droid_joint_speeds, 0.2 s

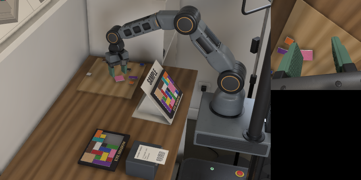R joints 4 36 81 3 66 40, 579 -30 123, -5 6 -100, 72 70 0, 52. Torso joints 415. Base. Camera 110 1479 1111, 20 -80 -57, -97 -25 1

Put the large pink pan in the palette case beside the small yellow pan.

[0.35, 0.27, -0.22, -0.10, -0.17, 0.13, 0.44, 0.000, 0.000, 0.000, 0.00]
